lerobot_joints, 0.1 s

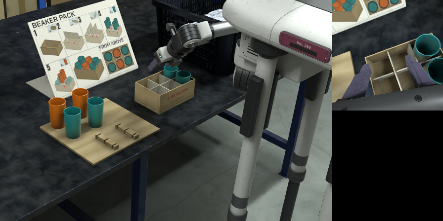R joints 77 100 -90 142 -124 72 80, 681 -45 936, 64 -6 -77, -10 -99 0, 63. Torso joints 611. Camera -577 1232 1842, 59 -62 -52, -70 -71 6
{"j1.pos": 77.2, "j2.pos": 99.5, "j3.pos": -90.1, "j4.pos": 142.1, "j5.pos": -123.8, "j6.pos": 71.6, "j7.pos": 79.7, "grip.pos": 57, "t1.pos": 611.1}

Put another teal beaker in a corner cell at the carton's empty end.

{"j1.pos": 70.1, "j2.pos": 99.5, "j3.pos": -89.6, "j4.pos": 142.1, "j5.pos": -123.4, "j6.pos": 71.9, "j7.pos": 79.5, "grip.pos": 60, "t1.pos": 610.7}
